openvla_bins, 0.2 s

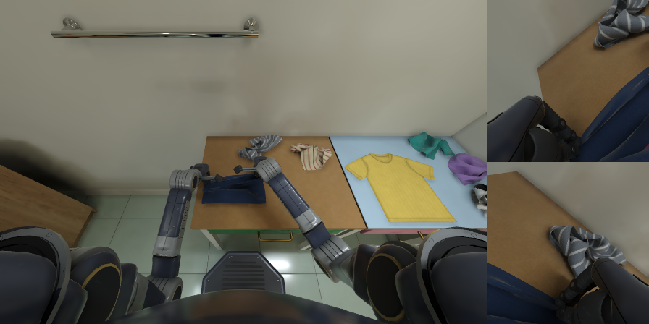R 64 54 762, -2 58 82, 0 -82 58, 0, tips 15 39 126, 24 49 125, 7 50 126, -10 40 63, -21 39 57. L -166 85 739, 2 58 81, 0 81 -58, 0, tips 15 -39 126, 24 -47 124, 6 -51 126, -10 -40 65, -21 -39 58. Base. Head 0 54. Camera 1447, 0 -58 -81

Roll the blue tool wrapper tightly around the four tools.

127 128 128 128 128 128 0 128 128 128 128 128 128 128 128 128 128 128 127 128 127 127 128 129 127 128 128 128 0 128 128 128 128 128 128 128 128 128 128 128 127 129 128 128 128 128 128 128 128
